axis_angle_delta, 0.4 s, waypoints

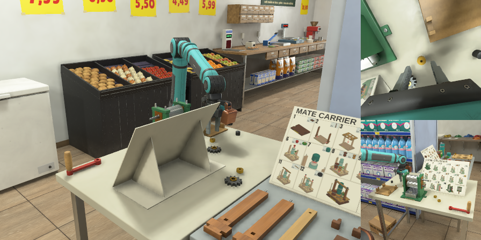R 689 -105 883, 1 -2 -100, -25 97 -2, 50. Base. Camera 1889 -863 1401, -85 42 -31, 44 90 0

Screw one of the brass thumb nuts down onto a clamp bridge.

position: 0.1 0.0 -4.8; rotation: 0.27 0.13 0.95 2.5
base: 0.0 0.0 0.0
